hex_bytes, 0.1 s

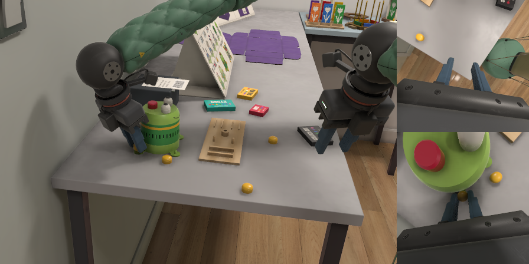R -116 450 827, 28 93 26, 68 0 -73, 21. L 259 356 677, -8 93 37, 98 0 22, 38. Camera 474, 2 45 89, 100 -4 0

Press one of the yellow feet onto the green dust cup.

7F8801813800800800FFF800800800800800800A82
